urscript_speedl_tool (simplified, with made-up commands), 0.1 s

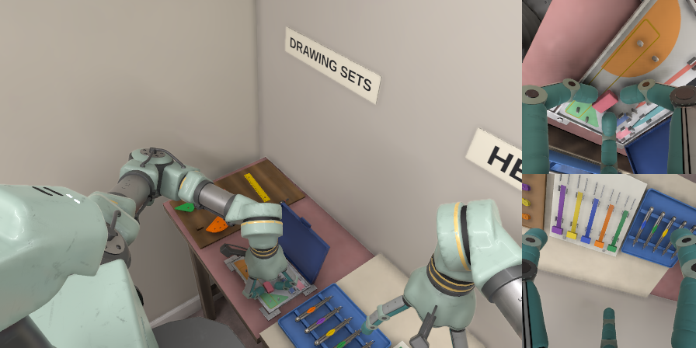R 241 610 302, 0 100 0, -41 0 91, 142, tips 0 -82 147, 71 41 147, -71 41 147. L 4 823 523, 5 100 3, -26 -2 96, 29, tips 0 22 132, 20 -11 132, -20 -11 132. Base. Camera 1505, -1 67 74, 100 2 0

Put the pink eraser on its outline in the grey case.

right: speedl(in_tool([0.000, 0.000, 0.000, 0.00, 0.00, 0.00]), a=5)
right: rq_move(0)
right: set_thumb([0.000, 0.000, 0.000])
right: set_index([0.000, 0.000, 0.000])
right: set_middle([0.000, 0.000, 0.000])
left: speedl(in_tool([-0.012, -0.008, 0.000, 0.04, 0.07, 0.66]), a=5)
left: rq_move(197)
left: set_thumb([0.000, 0.000, 0.000])
left: set_index([0.000, 0.000, 0.000])
left: set_middle([0.000, 0.000, 0.000])
set_base([0.000, 0.000, 0.00])
